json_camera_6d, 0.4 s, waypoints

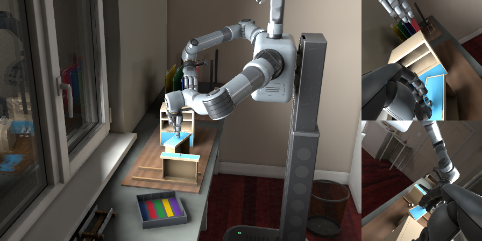R 61 -139 2203, -1 99 12, 0 12 -99, 72, tips 17 3 124, 28 91 125, 6 91 125, -13 40 66. L -13 46 2027, 2 90 43, 7 43 -90, 20, tips 17 -28 123, 25 -68 125, 6 -61 124, -14 -43 56. Base. Camera 967, 1 -93 -37
{"right": {"position": [0.061, -0.139, 2.203], "rotation": [1.000, 0.007, -0.002, -0.002, 0.121, -0.993], "gripper": 0.072, "thumb": [0.017, 0.003, 0.124], "index": [0.028, 0.091, 0.125], "middle": [0.006, 0.091, 0.125], "ring": [-0.013, 0.040, 0.066]}, "left": {"position": [-0.013, 0.046, 2.027], "rotation": [0.997, -0.052, 0.052, 0.069, 0.426, -0.902], "gripper": 0.020, "thumb": [0.017, -0.028, 0.123], "index": [0.025, -0.068, 0.125], "middle": [0.006, -0.061, 0.124], "ring": [-0.014, -0.043, 0.056]}, "base": [0.000, 0.000, 0.000]}

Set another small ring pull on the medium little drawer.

{"right": {"position": [0.061, -0.139, 2.203], "rotation": [1.000, 0.007, -0.002, -0.002, 0.121, -0.993], "gripper": 0.071, "thumb": [0.017, 0.002, 0.124], "index": [0.028, 0.091, 0.125], "middle": [0.006, 0.091, 0.125], "ring": [-0.013, 0.041, 0.066]}, "left": {"position": [-0.013, 0.046, 2.027], "rotation": [0.997, -0.051, 0.052, 0.069, 0.426, -0.902], "gripper": 0.032, "thumb": [0.017, -0.021, 0.123], "index": [0.026, -0.075, 0.125], "middle": [0.006, -0.069, 0.124], "ring": [-0.013, -0.042, 0.057]}, "base": [0.000, 0.000, 0.000]}
